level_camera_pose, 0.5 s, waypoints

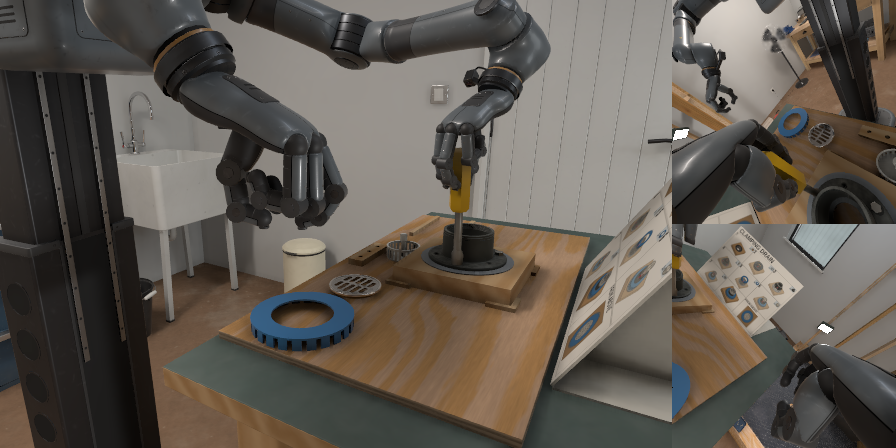R -48 115 389, 0 100 0, 96 -1 -27, 9, tips 17 29 107, 25 64 109, 6 44 75, -13 40 67. L 190 127 712, 1 100 -1, 82 -1 57, 20, tips 17 -29 123, 25 -64 124, 6 -67 124, -13 -42 57. Base. Camera 319, 0 27 96, 100 0 0
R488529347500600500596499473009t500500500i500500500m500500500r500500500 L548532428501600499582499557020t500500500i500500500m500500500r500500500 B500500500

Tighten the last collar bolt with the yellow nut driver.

L548532428501600500600499507005t501478493i499511497m500513495r500499499
